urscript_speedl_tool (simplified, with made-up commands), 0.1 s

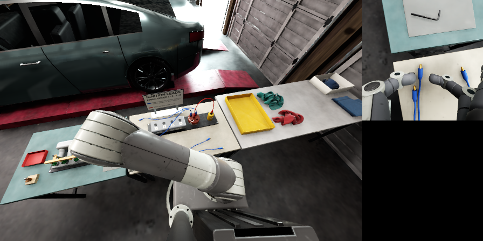R -340 873 219, -32 95 5, -1 -6 100, 26, tips 0 -26 158, 30 125 156, 0 23 161, -30 125 157. Base. Camera 1653, 0 84 54, 100 0 0

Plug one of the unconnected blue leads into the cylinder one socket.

speedl(in_tool([-0.033, -0.004, 0.088, -0.03, -0.01, -0.04]), a=5)
rq_move(211)
set_thumb([0.000, 0.000, 0.000])
set_index([0.000, 0.000, 0.000])
set_middle([0.000, 0.000, 0.000])
set_ring([0.000, 0.000, 0.000])
set_base([0.000, 0.000, 0.00])
